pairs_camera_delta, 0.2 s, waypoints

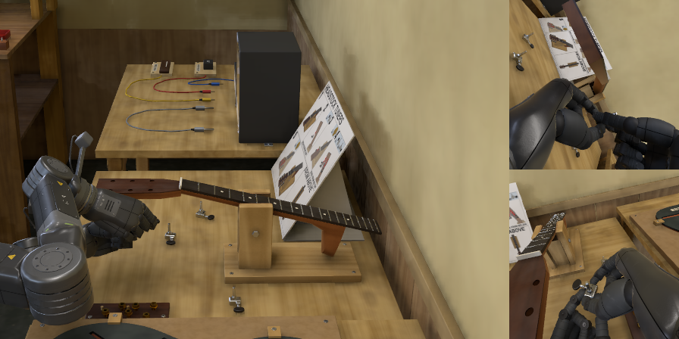R -222 107 1553, 27 41 87, 91 18 -37, 11, tips 16 29 124, 15 65 125, 7 44 65, -10 42 58, -22 41 53. L -232 114 1565, 89 -7 -46, -42 32 -85, 4, tips 16 -33 124, 16 -61 126, 7 -44 65, -10 -41 57, -21 -41 52. Base. Camera 865, 2 -92 -39

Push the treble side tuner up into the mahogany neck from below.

R: position x=+0 y=+0 z=+0 rotation rx=+0.0 ry=-0.1 rz=+0.0 grip=+1 thumb thumb_x=+0 thumb_y=-1 thumb_z=+0 index index_x=+0 index_y=+1 index_z=+0 middle middle_x=+0 middle_y=+0 middle_z=+0 ring ring_x=+0 ring_y=+0 ring_z=+0 little little_x=+1 little_y=+0 little_z=+0 | L: position x=+0 y=+0 z=+0 rotation rx=+0.0 ry=+0.1 rz=+0.0 grip=-4 thumb thumb_x=+1 thumb_y=-16 thumb_z=-6 index index_x=+3 index_y=+19 index_z=-7 middle middle_x=+0 middle_y=+0 middle_z=-2 ring ring_x=-1 ring_y=-1 ring_z=-1 little little_x=+0 little_y=+0 little_z=-1 | base forward=+0 left=+0 turn_left=+0.0
